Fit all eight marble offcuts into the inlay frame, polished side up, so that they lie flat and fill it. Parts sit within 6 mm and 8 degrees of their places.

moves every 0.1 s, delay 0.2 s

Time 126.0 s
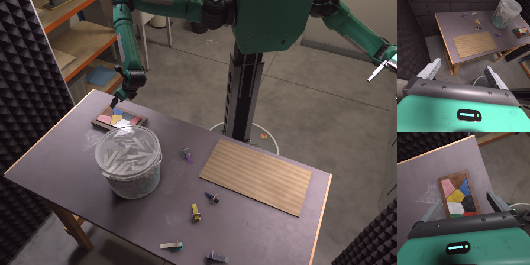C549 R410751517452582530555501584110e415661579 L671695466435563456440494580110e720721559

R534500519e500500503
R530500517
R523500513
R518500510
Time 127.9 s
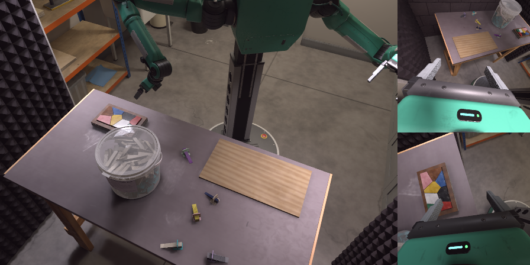C549 R431751528452582530555501584110e415661581 L671695466435563456440494580110e720721559

done
